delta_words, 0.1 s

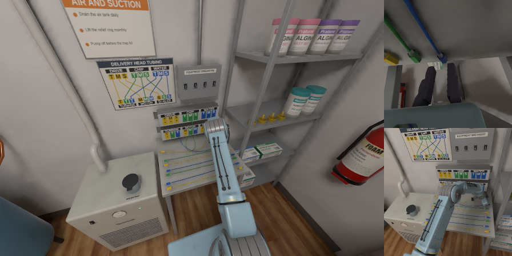R 254 696 782, 45 85 27, -51 0 86, 22. Camera 735, 0 59 81, 100 0 0

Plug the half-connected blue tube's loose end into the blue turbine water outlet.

R right 7 down 19 away 5 ccw 1
